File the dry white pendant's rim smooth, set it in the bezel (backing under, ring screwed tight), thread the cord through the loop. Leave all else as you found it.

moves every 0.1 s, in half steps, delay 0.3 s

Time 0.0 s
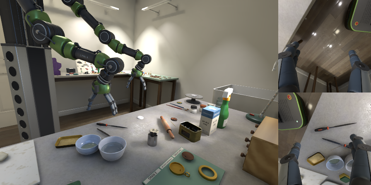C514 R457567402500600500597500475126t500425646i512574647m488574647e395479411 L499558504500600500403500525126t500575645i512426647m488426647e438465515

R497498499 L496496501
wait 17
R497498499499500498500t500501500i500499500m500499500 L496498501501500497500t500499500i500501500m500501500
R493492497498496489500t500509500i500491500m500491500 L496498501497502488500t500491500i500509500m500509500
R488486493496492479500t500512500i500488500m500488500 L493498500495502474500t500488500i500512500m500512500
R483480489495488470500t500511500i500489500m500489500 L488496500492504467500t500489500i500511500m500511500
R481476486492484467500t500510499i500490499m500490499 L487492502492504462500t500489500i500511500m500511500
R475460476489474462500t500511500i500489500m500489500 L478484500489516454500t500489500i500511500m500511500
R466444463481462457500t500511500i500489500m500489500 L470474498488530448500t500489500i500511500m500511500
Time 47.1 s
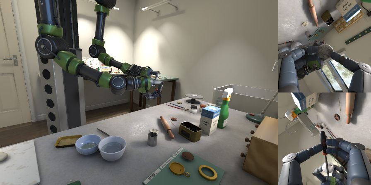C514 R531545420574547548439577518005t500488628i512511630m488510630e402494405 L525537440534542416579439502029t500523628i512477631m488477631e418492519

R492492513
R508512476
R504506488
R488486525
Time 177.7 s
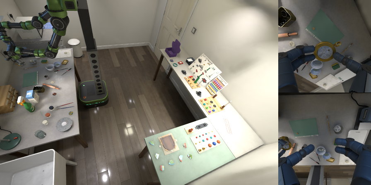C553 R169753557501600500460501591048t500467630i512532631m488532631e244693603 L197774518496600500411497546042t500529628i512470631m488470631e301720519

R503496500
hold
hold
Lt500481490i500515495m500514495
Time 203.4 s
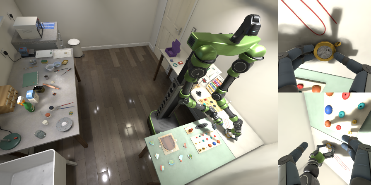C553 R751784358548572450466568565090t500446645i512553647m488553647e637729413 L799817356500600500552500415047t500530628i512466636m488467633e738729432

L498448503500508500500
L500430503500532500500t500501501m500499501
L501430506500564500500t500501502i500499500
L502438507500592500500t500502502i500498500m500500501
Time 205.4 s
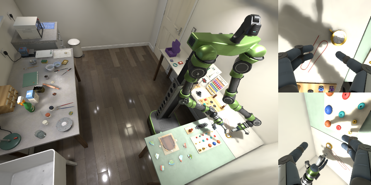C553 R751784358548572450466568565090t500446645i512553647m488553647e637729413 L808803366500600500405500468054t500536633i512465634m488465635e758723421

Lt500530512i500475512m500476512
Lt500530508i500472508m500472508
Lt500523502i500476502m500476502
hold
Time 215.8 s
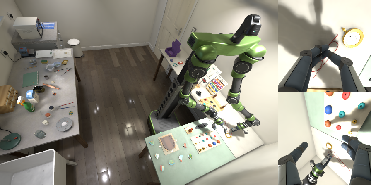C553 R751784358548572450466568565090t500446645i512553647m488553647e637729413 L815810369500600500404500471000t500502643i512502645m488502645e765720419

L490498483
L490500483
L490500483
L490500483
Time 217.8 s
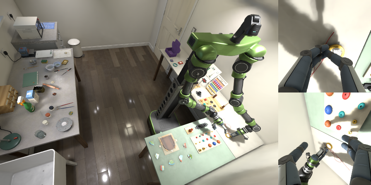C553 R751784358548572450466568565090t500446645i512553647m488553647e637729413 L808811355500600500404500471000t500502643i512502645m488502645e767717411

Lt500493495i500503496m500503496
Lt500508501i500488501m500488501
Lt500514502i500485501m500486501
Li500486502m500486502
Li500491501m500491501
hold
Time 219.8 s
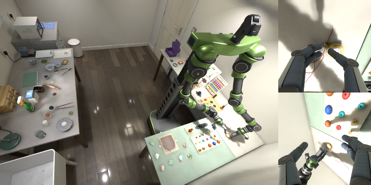C553 R751784358548572450466568565090t500446645i512553647m488553647e637729413 L808810355500600500404500471014t500516645i512485647m488485647e765717412

L496480465500488500500
L494484461500486500500
L494484461500486500500
L495486464500486500500
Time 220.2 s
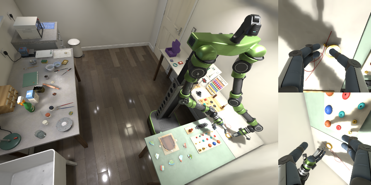C553 R751784358548572450466568565090t500446645i512553647m488553647e637729413 L808806353500600500405500469024t500521645i512480647m488480647e765718412

L498488473
hold
hold
hold
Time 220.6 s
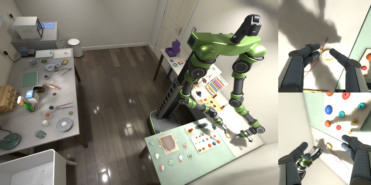C553 R751784358548572450466568565090t500446645i512553647m488553647e637729413 L808804346500600500408500462024t500521645i512480647m488480647e766716409

hold
R497504500 L498502503
R497516500e503516500 L498514503e500516500
R497530500e503532500 L496528502e500532500
R499536502e500542500 L497538500e500542500
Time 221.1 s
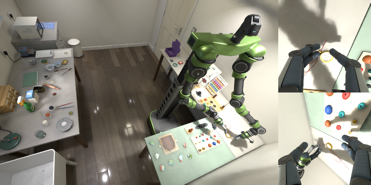C553 R751784358548572450466568565090t500446645i512553647m488553647e637729413 L808803344500600500408500460024t500521645i512480647m488480647e766715407

R499530502e500536500 L497530500e500536500
hold
hold
hold
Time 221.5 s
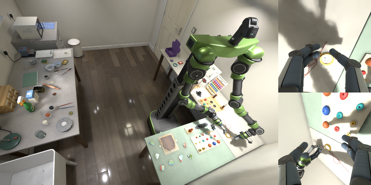C553 R751789358548572450466568565090t500446645i512553647m488553647e637733413 L808808344500600500408500460024t500521645i512480647m488480647e766719407

hold
L500510500m500501500
L501522498t500493498i500506498m500506498
L501530498t500497500i500503500m500504500
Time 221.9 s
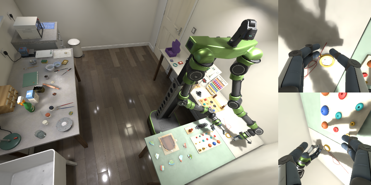C553 R751790358548572450466568565090t500446645i512553647m488553647e637736413 L808809344500600500408500460024t500521645i512480647m488480647e766722408

L500532500t500494498i500505499m500505499
L497526500t500486494i500511496m500511496
L496522502t500498500i500502500m500502500
Lt500494498i500505498m500505498
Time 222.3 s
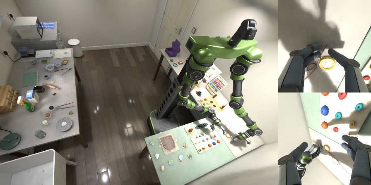C553 R751790358548572450466568565090t500446645i512553647m488553647e637736413 L808813344500600500408500460017t500517645i512483646m488484646e768720406

Lt500508504i500494503m500493503
Lt500502503i500499503m500499503
hold
Lt500501502i500500502m500500502
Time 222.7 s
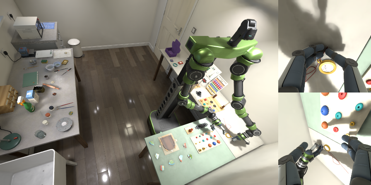C553 R751790358548572450466568565090t500446645i512553647m488553647e637735413 L808816344500600500408500460003t500510642i512490644m488491644e770718404

Lt500499502i500502502m500502502
Li500503501m500503501
Lt500498501i500503501m500503501
Lt500496500i500505500m500504500
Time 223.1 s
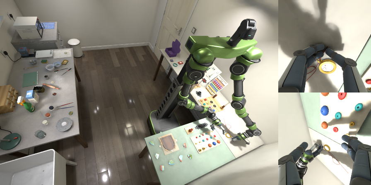C553 R751790358548572450466568565090t500446645i512553647m488553647e637735413 L808815344500600500408500460003t500511644i512490646m488491646e770717403

hold
Lt500497499i500503499m500503499
Lt500487493i500510495m500510495
Lt500479487i500517491m500517491
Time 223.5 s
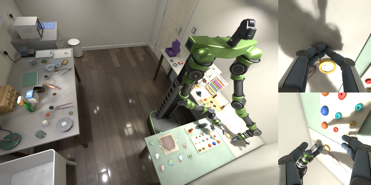C553 R751790358548572450467568565090t500446645i512553647m488553647e638735413 L808815344500600499408500460000t500508645i512494646m488495646e770717403

Lt500478486i500518490m500518490
Lt500480488i500516492
Lm500516492
Lt500482489
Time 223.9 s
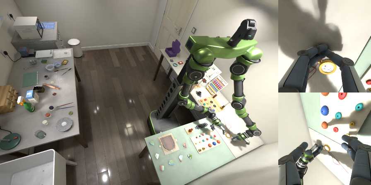C553 R751790358548572450466568565090t500446645i512553647m488553647e637736413 L809816344500600500408500460000t500502642i512499644m488499644e770717403

hold
hold
L493500502m500515492
L493494500
L491488488500494500500
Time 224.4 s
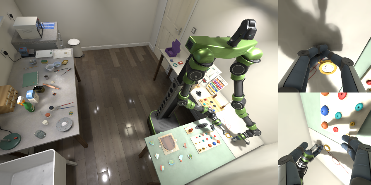C553 R751790358548572450466568565090t500446645i512553647m488553647e637736413 L809816344500600500408500460000t500501641i512499644m488499644e770717403

L488484476500488500500
L482484467500480500500
L472490467500474500500
L465494466500470500500
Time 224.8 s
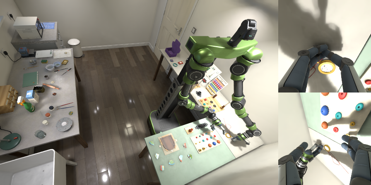C553 R751790358548572450466568565090t500446645i512553647m488553647e637736413 L808815343500600500409500459000t500501641i512499644m488499644e770718404

L460498470500468500500
L458496469498468499500
L456498472498468499500
L456498472498468499500
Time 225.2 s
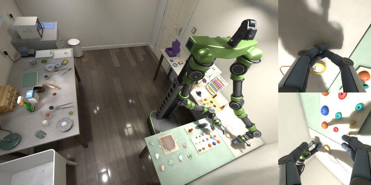C553 R751790358548572450466568565090t500446645i512553647m488553647e637736413 L804814337500600500416500446000t500501641i512499644m488499644e767720403

L456498472500468500500
L456498472500470500500
L457498470500474500500
L460500473
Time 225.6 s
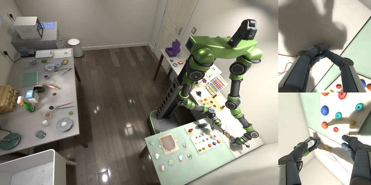C553 R751790358548572450466568565090t500446645i512553647m488553647e637736413 L798814332500600500427500432000t500501641i512499644m488499644e761723406

L465504476497490500500
L476504485
L486502492
L494498498500500500500
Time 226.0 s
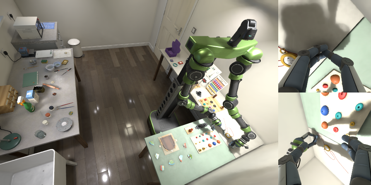C553 R751790358548572450466568565090t500446645i512553647m488553647e637736413 L791814328500600500436500423000t500501641i512499644m488499644e756725406

hold
hold
hold
Lt500483490
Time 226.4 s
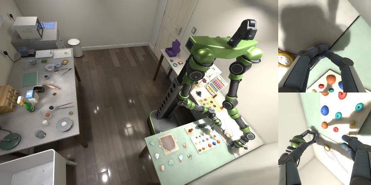C553 R751790358548572450466568565090t500446645i512553647m488553647e637736413 L789815326500600500437500422000t500501641i512499644m488499644e755725406

Lt500491494i500507495m500507495
Lt500506501i500493500m500493500
Lt500517503i500483502m500483502
Lt500517504i500483503m500483503
hold
Li500494501
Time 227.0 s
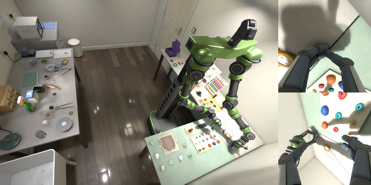C553 R751790358548572450466568565090t500446645i512553647m488553647e637736413 L789814326500600500437500422000t500503642i512498644m488498644e755725406

hold
hold
L499490502
L499480502
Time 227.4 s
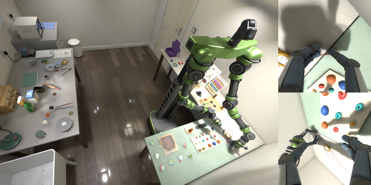C553 R751790358548572450466568565090t500446645i512553647m488553647e637736413 L789814326500600500437500422021t500519645i512481647m488481647e755725406

L499474502
L497472500
L497478500
hold
hold
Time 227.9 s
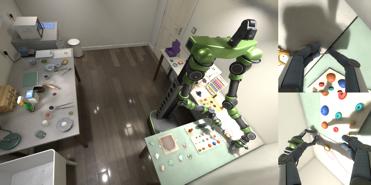C553 R751790358548572450466568565090t500446645i512553647m488553647e637736413 L789812326500600500437500422022t500520645i512481647m488481647e754726406

hold
R457470500 L498462506t500504500i500496500m500496500
R413440500 L496426512t500513500i500488500m500488500
R376416499 L494392528t500519500i500482500m500482500
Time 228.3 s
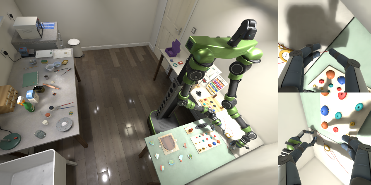C553 R751790358548572450466568565090t500446645i512553647m488553647e637736413 L789810326500600500437500422022t500520645i512481647m488481647e754726407

R370410500 L488378546t500515500
R404432501 L485374566
R447460500 L486384575
L490418560i500498500
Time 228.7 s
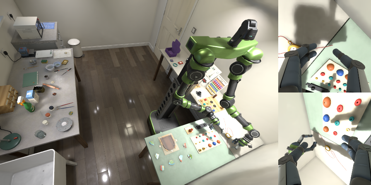C553 R738782358548572450466568566090t500446645i512553647m488553647e626737415 L789799328500600499437500422049t500534646i512468647m488468647e752728411

L496456535
hold
hold
hold
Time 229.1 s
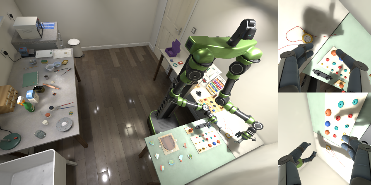C553 R729775358548572450466568565090t500446645i512553647m488553647e614736418 L787782338500600499437499422059t500539646i512463647m488463647e746732420

L496496502
hold
hold
hold
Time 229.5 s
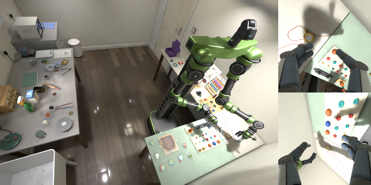C553 R729775357548572450466568565090t500446645i512553647m488553647e614736418 L787781339500600500437500422059t500539646i512462647m488463647e746733421

hold
hold
hold
hold
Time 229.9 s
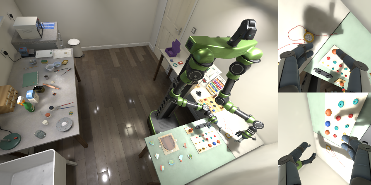C553 R729775357548572450466568565090t500446645i512553647m488553647e613736418 L787781339500600500437500422059t500539646i512462647m488463647e746733421

hold
hold
hold
hold
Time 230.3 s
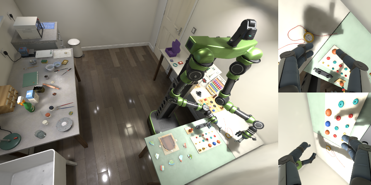C553 R729775357548572450466568565090t500446645i512553647m488553647e614736418 L787781339500600500437500422059t500539646i512462647m488463647e746733421

hold
hold
hold
hold
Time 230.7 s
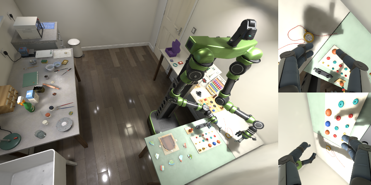C553 R729775357548572450466568565090t500446645i512553647m488553647e614736418 L787781339500600500437500422059t500539646i512462647m488463647e746733421

done
